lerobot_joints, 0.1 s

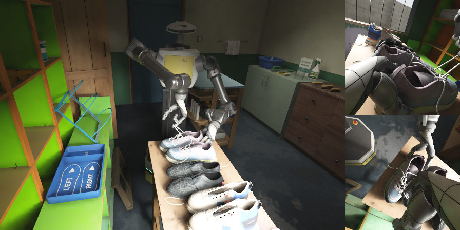R joints 105 32 -111 68 -65 68 132, 658 -78 375, 12 -65 -75, -3 75 -66, 38, tips 12 13 134, 16 86 135, 7 47 80, -11 43 71. L joints 19 28 -29 108 35 -47 64, 648 81 237, 7 -78 -63, -100 -7 -3, 66, tips 11 -5 134, 27 -87 136, 8 -88 135, -11 -91 131. Torso joints 685. Base. Camera 1611 -124 869, -90 6 -43, 4 100 5
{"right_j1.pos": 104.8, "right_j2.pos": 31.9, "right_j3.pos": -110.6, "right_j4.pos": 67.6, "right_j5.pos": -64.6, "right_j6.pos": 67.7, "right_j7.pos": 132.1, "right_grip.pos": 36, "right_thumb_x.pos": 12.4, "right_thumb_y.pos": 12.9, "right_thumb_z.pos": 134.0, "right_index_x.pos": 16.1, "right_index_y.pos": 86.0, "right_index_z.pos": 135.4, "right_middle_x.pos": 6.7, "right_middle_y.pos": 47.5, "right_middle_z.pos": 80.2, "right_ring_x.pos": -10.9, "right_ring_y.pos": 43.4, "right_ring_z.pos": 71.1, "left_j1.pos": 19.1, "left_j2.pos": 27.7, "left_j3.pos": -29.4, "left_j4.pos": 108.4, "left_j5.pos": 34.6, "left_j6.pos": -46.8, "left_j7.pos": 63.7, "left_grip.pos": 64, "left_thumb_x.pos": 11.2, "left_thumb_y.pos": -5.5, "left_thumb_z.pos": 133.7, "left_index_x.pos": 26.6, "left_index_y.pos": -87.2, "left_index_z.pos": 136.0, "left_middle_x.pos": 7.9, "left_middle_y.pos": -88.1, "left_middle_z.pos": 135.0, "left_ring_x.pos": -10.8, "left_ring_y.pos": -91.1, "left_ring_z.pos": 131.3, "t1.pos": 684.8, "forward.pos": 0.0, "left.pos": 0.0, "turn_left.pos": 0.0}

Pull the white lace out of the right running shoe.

{"right_j1.pos": 103.1, "right_j2.pos": 35.0, "right_j3.pos": -108.5, "right_j4.pos": 69.2, "right_j5.pos": -63.4, "right_j6.pos": 65.1, "right_j7.pos": 129.9, "right_grip.pos": 32, "right_thumb_x.pos": 12.3, "right_thumb_y.pos": 14.3, "right_thumb_z.pos": 134.0, "right_index_x.pos": 16.1, "right_index_y.pos": 81.0, "right_index_z.pos": 135.5, "right_middle_x.pos": 6.7, "right_middle_y.pos": 47.5, "right_middle_z.pos": 80.3, "right_ring_x.pos": -10.9, "right_ring_y.pos": 43.6, "right_ring_z.pos": 71.0, "left_j1.pos": 19.0, "left_j2.pos": 27.6, "left_j3.pos": -29.7, "left_j4.pos": 107.5, "left_j5.pos": 35.0, "left_j6.pos": -46.6, "left_j7.pos": 63.4, "left_grip.pos": 49, "left_thumb_x.pos": 16.2, "left_thumb_y.pos": -57.5, "left_thumb_z.pos": 121.7, "left_index_x.pos": 22.9, "left_index_y.pos": -57.0, "left_index_z.pos": 129.0, "left_middle_x.pos": 6.3, "left_middle_y.pos": -69.5, "left_middle_z.pos": 131.3, "left_ring_x.pos": -11.0, "left_ring_y.pos": -84.5, "left_ring_z.pos": 131.1, "t1.pos": 684.2, "forward.pos": 0.0, "left.pos": 0.0, "turn_left.pos": 0.0}
